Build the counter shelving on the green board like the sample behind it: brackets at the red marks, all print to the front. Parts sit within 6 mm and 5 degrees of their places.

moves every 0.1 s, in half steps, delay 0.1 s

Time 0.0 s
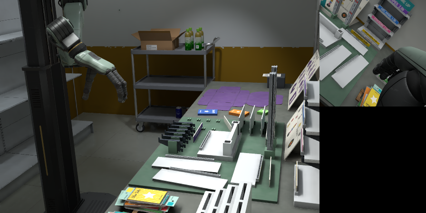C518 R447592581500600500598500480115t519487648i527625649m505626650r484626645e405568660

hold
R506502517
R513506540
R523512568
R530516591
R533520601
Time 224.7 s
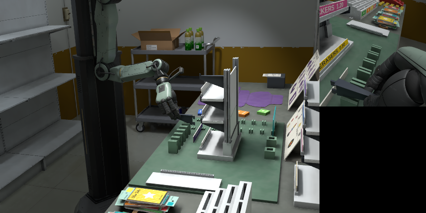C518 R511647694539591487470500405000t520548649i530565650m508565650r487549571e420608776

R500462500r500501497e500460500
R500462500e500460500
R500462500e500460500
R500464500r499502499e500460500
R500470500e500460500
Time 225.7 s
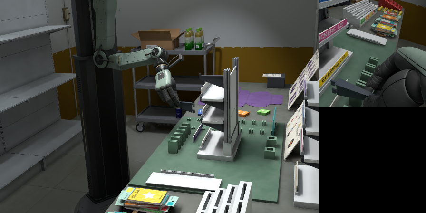C518 R511635694539591487470500405000t520548649i530565650m508565650r486552567e420594776

R504476499
R511452496
R518430492
R524414490
R526406489
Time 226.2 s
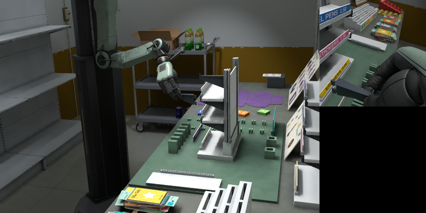C518 R515618693539591487470500405000t520548649i530565650m508565650r486552567e426594772

R528406489502500499500
R532408487
R539412483
R553422480
R565432479
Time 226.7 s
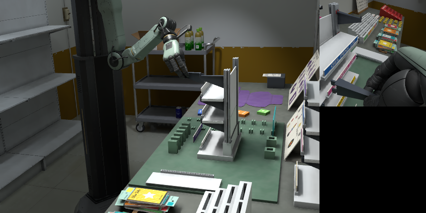C518 R525596689540591488470500405000t520548649i530565650m508565650r486552567e446594761

R568448477
R568464477500498500500
R563478479
R555486482
R544494487
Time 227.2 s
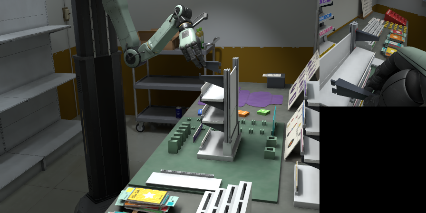C518 R543587683539591488470501405000t520548649i530565650m508565650r486552567e465589751

R535496491
R525498492
R515500495
R508500497
R502498499
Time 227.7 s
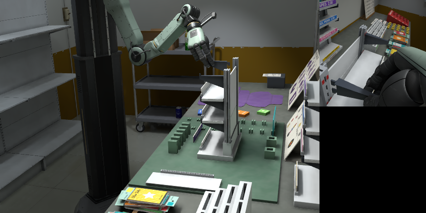C518 R549587681539591488470500404000t520548649i530565650m508565650r486552567e470587749

hold
hold
R509500497
R519502494
R519502494
R515500495
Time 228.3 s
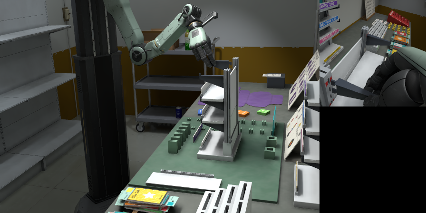C518 R552587680539591488470500404000t520548649i530565650m508565650r486552567e472586749

R513498496
R511498496501500502500
hold
hold
hold
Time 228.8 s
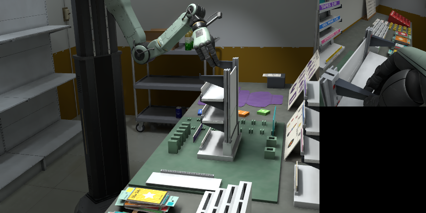C518 R554587679538592489470500404000t520548649i530565650m508565650r486552567e474585748

hold
R500502500501498504500t502521492i499490497m499489495
R502504499502498506500t502524490i498489496m499488494
R502504499501500508500
R502504499501500508500m499488494
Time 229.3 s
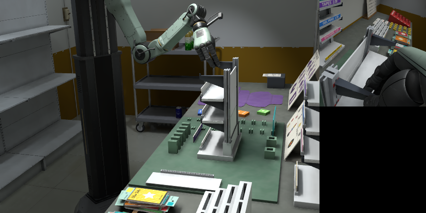C518 R554587679535593489471500404000t520548648i530565650m508565650r486552567e476584747

R502504499503500508500
R500506500503500509500
R502506499503500509500
R502504499503500508500
hold
